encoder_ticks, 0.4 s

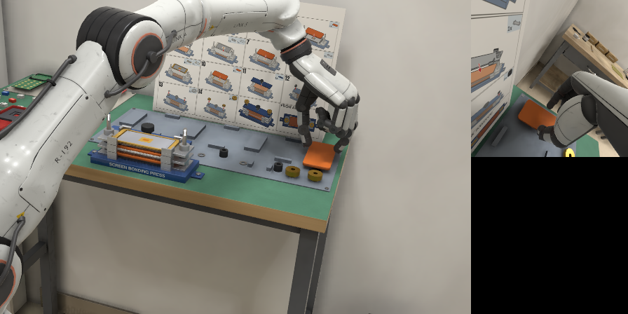R joints 17 44 51 -62 89 51, 747 -327 43, 0 0 -100, 5 -100 0, 26, tips 21 33 177, 22 100 178, 9 62 106, -14 57 94, -31 55 85. Torso joints 309. Base. Camera -388 -464 523, 87 25 -43, 32 -94 9
2236,2549,2629,1344,3056,2631,26,21,33,177,22,100,178,9,62,106,-14,57,94,-31,55,85,309,0,0,2048

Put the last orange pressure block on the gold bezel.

2235,2552,2643,1345,3042,2653,24,21,34,177,22,99,178,8,62,106,-14,57,94,-30,55,85,309,0,0,2048
